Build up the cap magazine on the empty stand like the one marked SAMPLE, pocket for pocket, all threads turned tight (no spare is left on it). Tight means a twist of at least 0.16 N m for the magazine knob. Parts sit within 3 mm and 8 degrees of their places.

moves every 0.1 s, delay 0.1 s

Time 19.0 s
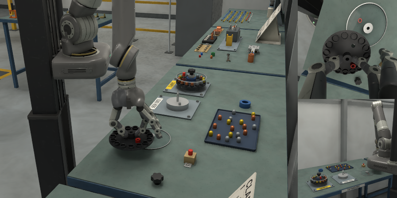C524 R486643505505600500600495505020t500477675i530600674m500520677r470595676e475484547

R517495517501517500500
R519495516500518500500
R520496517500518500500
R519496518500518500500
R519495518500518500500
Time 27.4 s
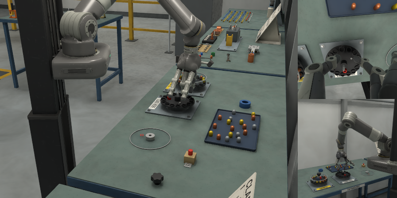C524 R546639590497600496455495411038t500468676i530624657m500529678r470625657e484515643

R516502487500482499500
R516502487500482500500
R516502487500482500500e514500487
R516502487500482499500
R516502487500482499500
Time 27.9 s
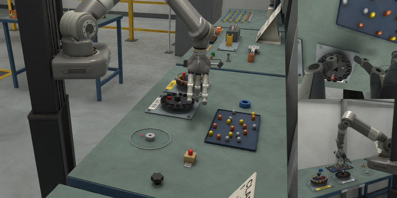C524 R555640582499600495489495401038t500468676i530624657m500529678r470625657e492513635

R516501487500483500500
R516501486500483500500
R516502487500482499500
R516501487500482499500
R516501487500482500500
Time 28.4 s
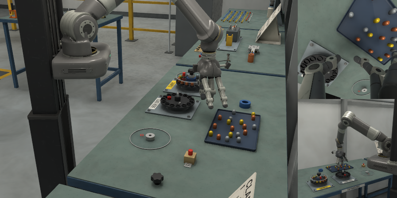C524 R564641575501600495525495403038t500468676i530624657m500529678r470625657e500513625

R516502487500482500500
R516502486500483499500
R516501486500482499500
R515501487500482500500e511504484
R516502487500482500500
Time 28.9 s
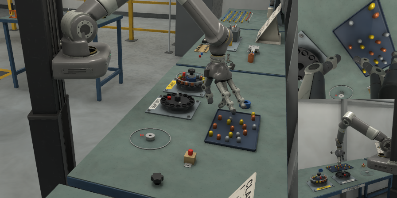C524 R573642567503600496557495418038t500468676i530624657m500529678r470625657e506513614

R516502487500482500500
R516502486500483499500
R515503487500483499500
R514505489500484500500
R510512492500489500500
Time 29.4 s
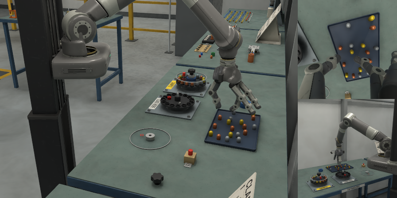C524 R582644560504600497582495443038t500468676i530624657m500529678r470625657e512516604

R506519495500493499500
R503518498
R501512499
R500505501
R499501500500500500500
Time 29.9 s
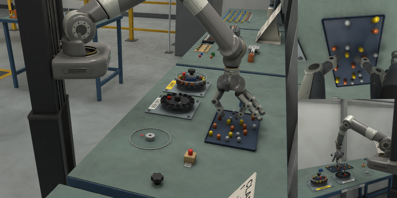C524 R585652557505600497588495453038t500468676i530624657m500529678r470625657e516521600

hold
hold
hold
R499505498t500505500m500495500
R499510495
R499514496t500505500
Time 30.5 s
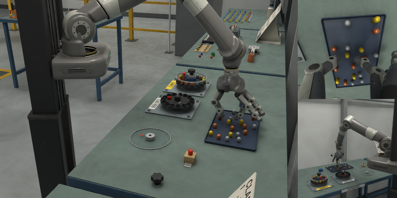C524 R585653557505600497588495453036t500469676i530624657m500528678r470625657e517521599

R500514498t500503499i500499501m500496499r500499501
R500510500t500508498i500495505m500489497r500494505
R500507501t500502499i500500501m500498499r500499500
Rt500506499i500497503m500494499r500497503
Rt500499501i500502498m500505502r500504497
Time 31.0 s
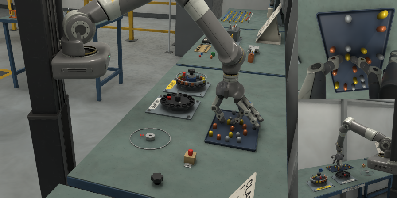C524 R584658556504600497588495453020t500475675i530623659m500519676r470621660e518525598

hold
R502505500500500499500t500498502
Ri500504497
Rt500502501i500503497m500496500
R500503500t500504500i500502498
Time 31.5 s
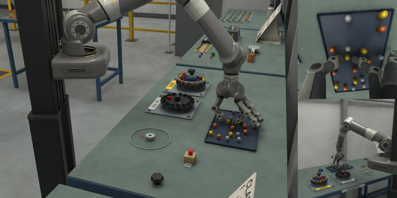C524 R585658556504600498588496454026t500474676i530623659m500523678r470625657e519525597

R500502500m500495500e499501504
R501501500t500505500m500495500
Rm500496500
Rt500505500
Rt500505500
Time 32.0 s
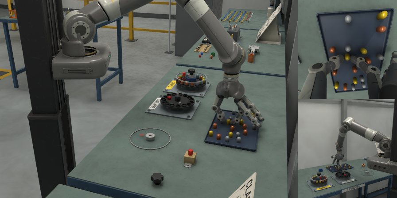C524 R585658556504600498588495453016t500477676i530625657m500517678r470625657e518525598

Rt500505498i500498501m500494498r500499501
R501501500t500510496i500493506m500486494r500496504
R500494500t500511495i500493506m500483493r500491507
R498485502t500508497i500492506m500487495r500491507
R489475508500498500500t500505498i500492506m500492497r500492506
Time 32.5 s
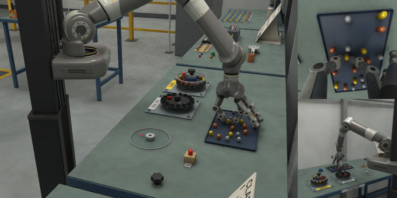C524 R585657556504600498588495454009t500481675i530620661m500513677r470620661e518524599

R479469516500496500500t500504499i500492506m500494498r500492505
R469474524500494500500i500492505m500492498r500492505
R462483529500493500500t500506498i500492505m500490496r500492505
R460488531500492501500t500507497i500492505m500489495r500492505
R460489531500492501500t500508497i500492505m500488495r500492505e471474516
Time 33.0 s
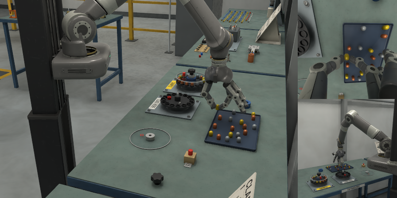C524 R572644566506600498592494461010t500480675i530607670m500513678r470607670e506507604

R460489531500492501500t500509497i500492504m500487495r500492504
R460488531500492501500t500510497m500486494
R460488531500492501500i500496502r500496502
R460488531500493501500t500509497i500497501r500497501
R460489531500493501500t500507498i500497501m500489496r500497501
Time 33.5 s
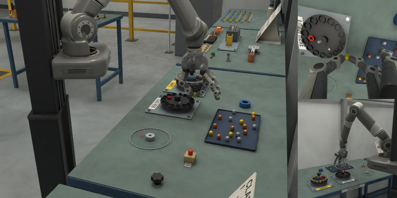C524 R550637584506600499597494476009t500481675i530597675m500513677r470597675e488492610

R460489531500492501500m500488495
R461491530500492501500
R462496529500493501500m500489495
R467510526500494501500t500505498m500492497
R475523520500495501500t500503499i500502499m500495499r500502499
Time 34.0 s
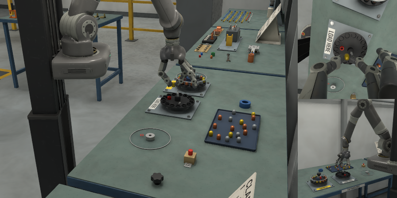C524 R528632601506600500599494490009t500481676i530594676m500513677r470594676e469482612

R486528511500497501500t500502499i500507497m500497499r500507497
R494525504t500503499i500509496m500495498r500509496e520513507
R498518500i500508496m500494498r500508496
R500510500t500504498i500503498m500493497r500503498
R500504500t500505498i500499500m500492497r500499500
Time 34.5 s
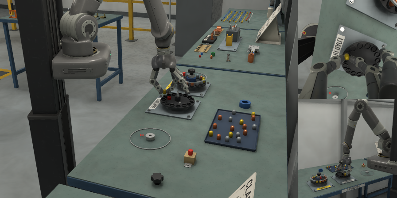C524 R520645607505600499600495495011t500480676i530602673m500514678r470602673e475487616

Rt500504499i500497501m500493498r500497501
Rt500503499i500501500m500495498r500501500
Ri500504498r500504498
Ri500505497r500505497
Ri500505497r500505497
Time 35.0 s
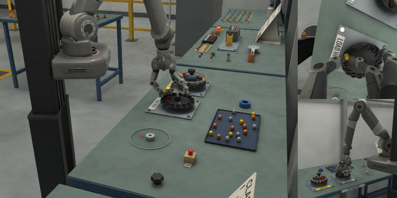C524 R520646607505600500600495495010t500480676i530603672m500514678r470603672e476487616

hold
hold
R502501499
R503503498
R502504498
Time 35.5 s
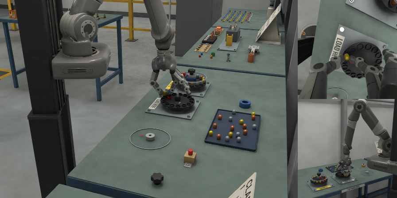C524 R521646607505600500600495495011t500480676i530608669m500514678r470608669e477487616

R501504499
R500503500
R500503500
hold
R500501500
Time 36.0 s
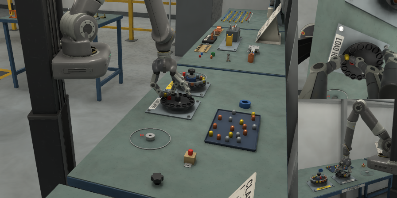C524 R521649606505600500600495495010t500480676i530608669m500514678r470608669e479488615

R500501500
Ri500499500m500494498r500499500
Rt500504499i500499501r500498501
Rt500505498i500496502m500492497r500496502
Rt500504499m500494498r500497502
R500501500500499500500t500501499i500499500m500498499r500500501
